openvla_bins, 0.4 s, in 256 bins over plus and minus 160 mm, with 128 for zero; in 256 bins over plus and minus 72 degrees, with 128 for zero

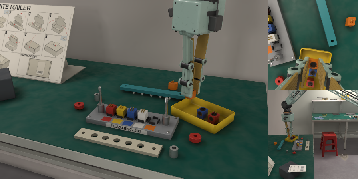R 162 -8 799, -1 91 41, 71 -27 64, 24. Camera 416, -1 -91 -42

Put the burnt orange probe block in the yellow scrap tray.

130 132 130 128 129 128 30
